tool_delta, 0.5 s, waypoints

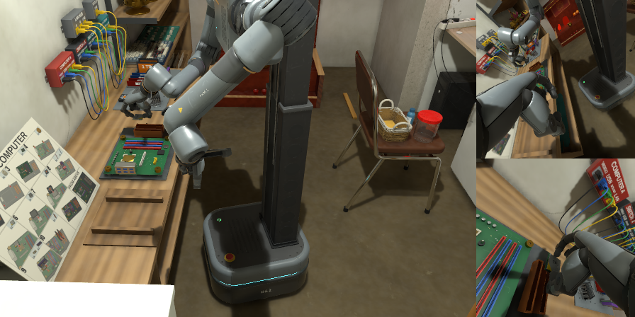R -378 773 1305, 1 98 21, -96 -5 27, 18, tips 17 22 108, 26 69 109, 6 45 65, -13 42 58. L -121 716 862, 0 100 0, 22 0 -98, 16, tips 17 -24 108, 26 -69 109, 6 -44 75, -13 -40 66. Base. Camera 872, 0 60 80, 100 0 0

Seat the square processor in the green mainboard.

R652466483499501493485t501502499i500496499m500500500r500500500 L500500500500500500501t500500500i500500500m500500500r500500500 B500500500
